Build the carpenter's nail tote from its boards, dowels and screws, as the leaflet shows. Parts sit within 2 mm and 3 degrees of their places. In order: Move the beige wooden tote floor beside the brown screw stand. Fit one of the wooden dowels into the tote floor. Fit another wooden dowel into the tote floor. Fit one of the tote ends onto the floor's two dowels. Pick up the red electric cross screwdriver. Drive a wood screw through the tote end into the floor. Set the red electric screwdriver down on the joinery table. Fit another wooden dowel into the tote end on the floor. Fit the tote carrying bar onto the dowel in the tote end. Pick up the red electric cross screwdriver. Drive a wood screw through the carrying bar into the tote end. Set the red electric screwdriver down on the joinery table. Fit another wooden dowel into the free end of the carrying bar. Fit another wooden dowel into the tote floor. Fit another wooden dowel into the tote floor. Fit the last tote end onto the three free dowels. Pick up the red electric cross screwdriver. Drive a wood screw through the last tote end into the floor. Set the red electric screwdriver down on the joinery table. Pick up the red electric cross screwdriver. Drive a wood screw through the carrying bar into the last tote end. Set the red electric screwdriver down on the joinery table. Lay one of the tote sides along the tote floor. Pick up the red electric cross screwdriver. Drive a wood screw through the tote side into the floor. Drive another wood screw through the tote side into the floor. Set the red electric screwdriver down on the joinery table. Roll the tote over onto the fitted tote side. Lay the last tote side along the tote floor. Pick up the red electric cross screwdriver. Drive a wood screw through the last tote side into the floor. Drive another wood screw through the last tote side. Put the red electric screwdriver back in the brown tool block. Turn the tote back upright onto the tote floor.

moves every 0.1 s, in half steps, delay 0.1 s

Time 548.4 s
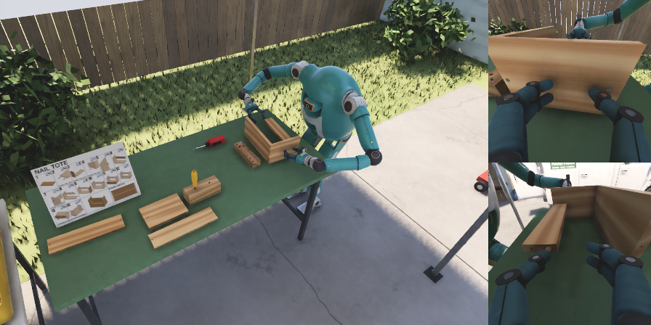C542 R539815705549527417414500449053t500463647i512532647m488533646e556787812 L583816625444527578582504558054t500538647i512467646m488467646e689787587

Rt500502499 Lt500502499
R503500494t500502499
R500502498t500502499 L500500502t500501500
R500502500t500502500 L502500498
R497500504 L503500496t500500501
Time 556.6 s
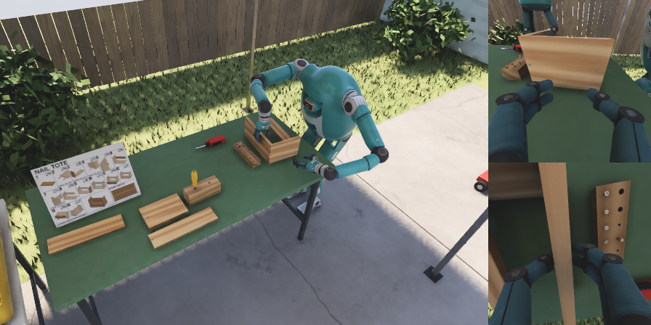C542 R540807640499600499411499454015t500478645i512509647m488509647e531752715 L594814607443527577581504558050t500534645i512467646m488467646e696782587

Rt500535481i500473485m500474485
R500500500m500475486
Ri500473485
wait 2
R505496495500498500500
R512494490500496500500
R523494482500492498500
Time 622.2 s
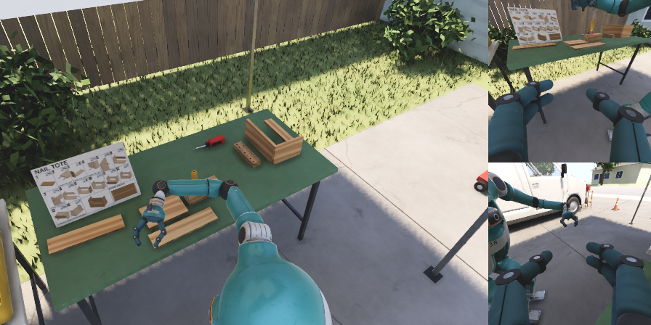C542 R418774434493529405400502508052t500464646i512533646m488533646e495770502 L408811323494527596600504505050t500534646i512467646m488467646e481786241

R497524554520514487500t500482499i500519500m500519500
R497530566525516484500t500476500i500525500m500525500
R496532572525516482500t500473500i500527500m500527500
R494532572525518482500t500482501i500521500m500521500
R494532570527518482500t500489500
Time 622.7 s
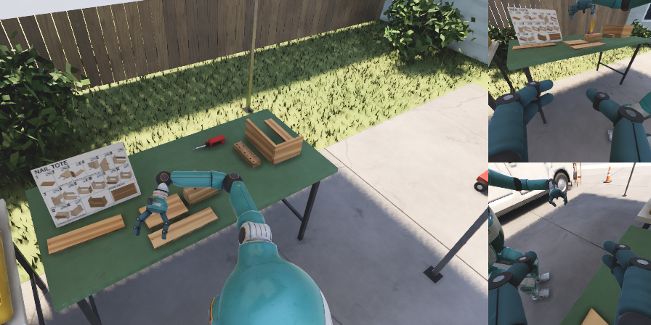C542 R416782451485550415404513524117t500433646i512567647m488567647e499760505 L408811323494527596600504505050t500534646i512467646m488467646e481786241

R494532570527516482500t500495500
R494532570527516482500
R494534570527518482500e498468502
R496532570529518483500
R496532572527518482500
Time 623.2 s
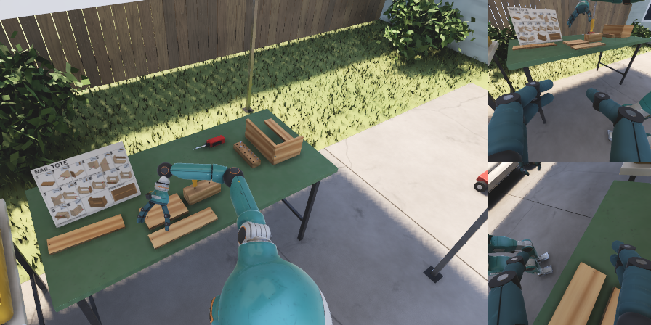C542 R414791471483573433412519543126t500428646i512571647m488571647e499753506 L409811323494527596600504505050t500534646i512467646m488467646e481786241

R494532570527516484500
R492534570527516482500
R492534570527518482500
R494534568527518482500
R494534568527516482500
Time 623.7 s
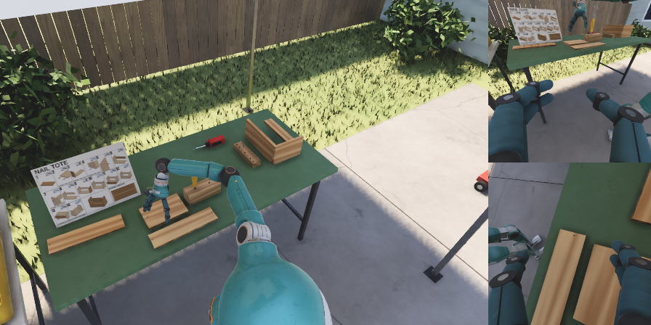C542 R412801491487589456424519562126t500427646i512571647m488571647e494752504 L408811323494527596600504505050t500534646i512467646m488467646e481786241

R494534570527516482500
R492534570527518482500
R492534570527518482500
R492534568527516482500
R493534566527516482500
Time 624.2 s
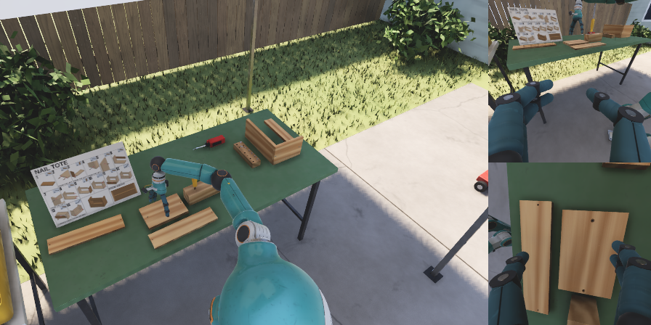C542 R410810510498598481438514577126t500427646i512571647m488571647e484755500 L408811323494527596600504505050t500534646i512467646m488467646e481786241

R495528554523514486500
R497520540518510491500
R498510522511504496500
hold
hold
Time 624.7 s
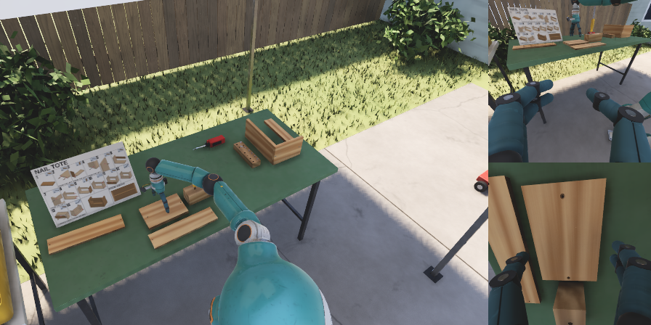C542 R409815519504600494444508583126t500427646i512571647m488571647e477756497 L408811323494527596600504505050t500534646i512467646m488467646e481786241

R500500500500500500500
R500500500
R500504498
R498520498
R498536498
R498546498
R498544500
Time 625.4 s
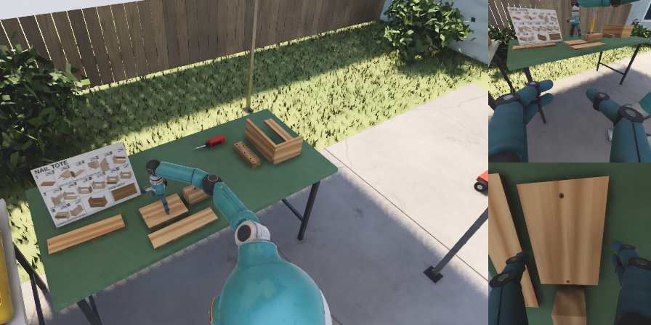C542 R409820519504600494445508583126t500427646i512571647m488571647e477760496 L408811323494527596600504505050t500534646i512467646m488467646e481786241

R500536500
R500526500
R500520500
R500516500t500501500
R500516500
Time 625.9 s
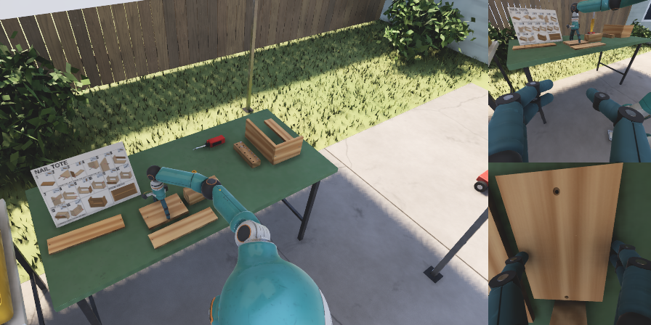C542 R409827519504600493445508583126t500426645i512571647m488571647e475762495 L409811323494527596600504505050t500534646i512467646m488467646e481786241

R500514500
Rt500504501
hold
Rt500508501i500496500m500496500
Rt500515501i500489500m500488500
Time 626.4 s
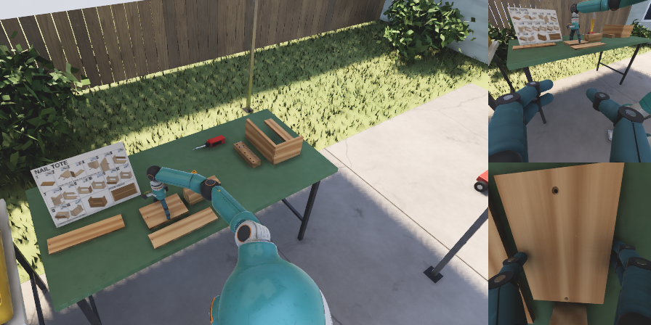C542 R409828519505600492445510583126t500426644i512571647m488570647e475763494 L409811323494527596600504505050t500534646i512467646m488467646e481786241

Rt500513502i500489500
Rt500502502i500488500m500496500
Rt500509504i500497501
Rt500515506i500495503m500494503
R500510500t500521505i500491503m500490503
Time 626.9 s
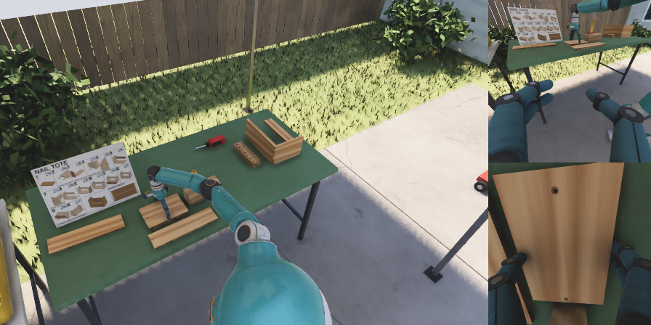C542 R409828519505600492445510583123t500426644i512566646m488566646e475763494 L409811323494527596600504505050t500534646i512467646m488467646e481786241

Rt500519505i500489503m500489503
Rt500519504i500487502m500488502
hold
Ri500488502
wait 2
R502502500515500509500e538486525
R503492496526500515500
R505486493531500520500
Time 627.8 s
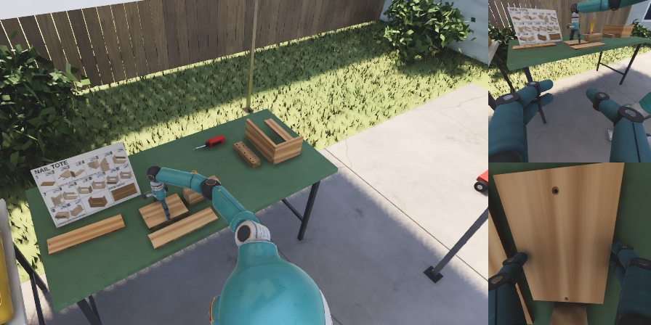C542 R409827519502600497445503583122t500426644i512564647m488564647e481760498 L408811323494527596600504505050t500534646i512467646m488467646e481786241

R506484491533500522500
R508484491533500522500
R508486489531500520500
R508486489531500520500
R508486487531500520500
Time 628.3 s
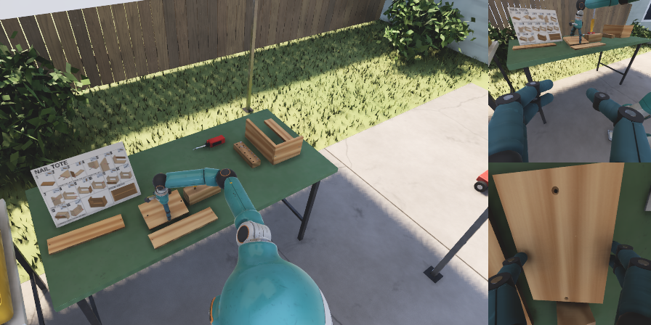C542 R411821516485596522447473580122t500426644i512564647m488564647e494752504 L409811323494527596600504505050t500534646i512467646m488467646e481786241

R508486487531500520500
R509488485531500520500
R511488484531500521500
R511488484531498521500
R511490482531500520500
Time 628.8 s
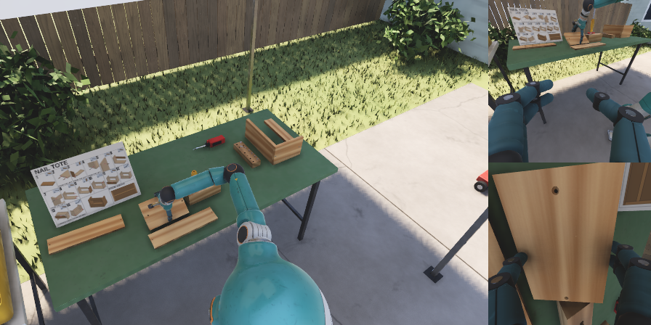C542 R414817512469583546454445570121t500426644i512565647m488565647e501747506 L409811323494527596600504505050t500534646i512467646m488467646e481786241

R512490480531500520500
R514492480529500519500
R514492480529500519500
R514502480530500517500t500516503m500489502
R514504480530500517500
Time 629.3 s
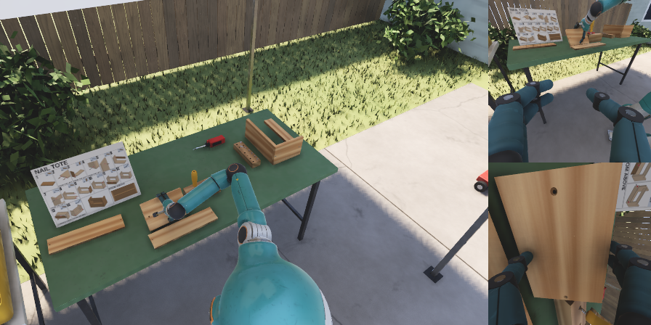C542 R417813507457562565466422552111t500435646i512563647m488563647e501750506 L409811323494527596600504505050t500534646i512467646m488467646e481786241

R513506482530500517500
R511506482528500517500
R506506489518500511500
hold
Rt500510500i500488501m500488501
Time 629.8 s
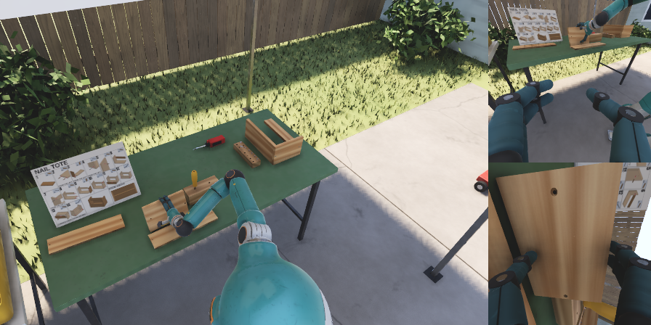C542 R420812503450543575477410536105t500440647i512563647m488563647e500758506 L409811323494527596600504505050t500534646i512467646m488467646e481786241

hold
R500508502
R505506493496500497500
R511502484493500495500
R516500476490500490500t500504501i500490502e500482502
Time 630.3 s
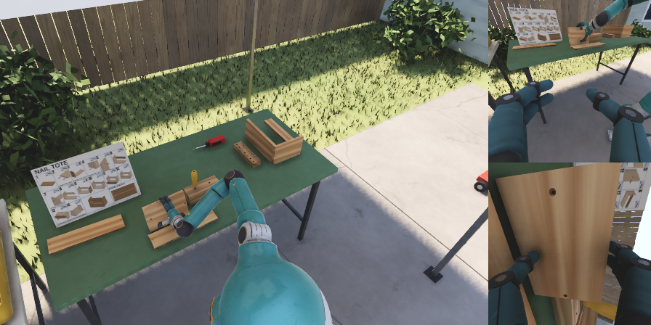C542 R420811502450544575477410537096t500448647i512561647m488561647e500757506 L409811323494527596600504505050t500534646i512467646m488467646e481786241

R519500473488500490500
R519500471486500489500
R519502471486500489500
R514504476488500490500t500504499i500487501m500486501
Rt500502499i500488501m500488501
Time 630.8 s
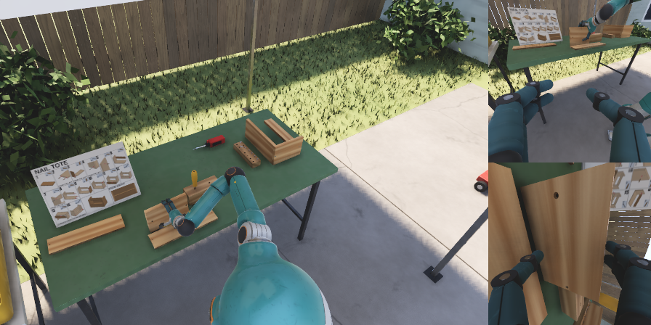C542 R425809495453554570471416545093t500451648i512560647m488560647e500752506 L409811323494527596600504505050t500534646i512467646m488467646e481786241

R503510496t500496499i500493501m500492501
Rt500492499i500495500m500495500
R498502502500500500500
R498500502m500494501
Rt500499500i500495501
